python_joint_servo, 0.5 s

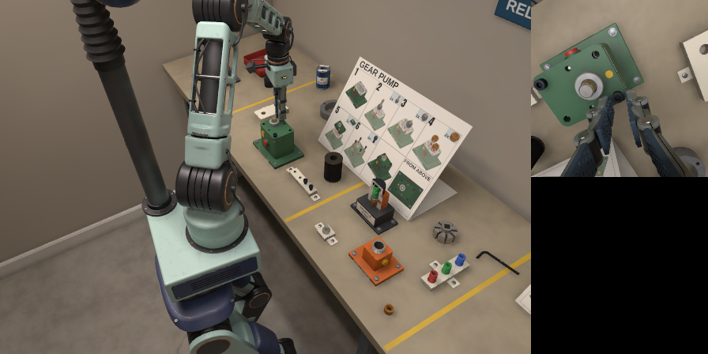R joints -55 31 -6 97 4 53 51, 358 390 983, -1 0 -100, 8 100 0, 19. Torso joints 383. Base. Camera -48 -648 1805, 22 67 -71, 93 -37 -6
arm.servo_j([-0.951, 0.537, -0.110, 1.693, 0.076, 0.919, 0.890])
arm.gripper.move(0.019)
torso.move(0.383)
base.move(0.000, 0.000, 0.000)

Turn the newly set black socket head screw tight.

arm.servo_j([-0.808, 0.539, 0.099, 1.689, -0.061, 0.917, 0.028])
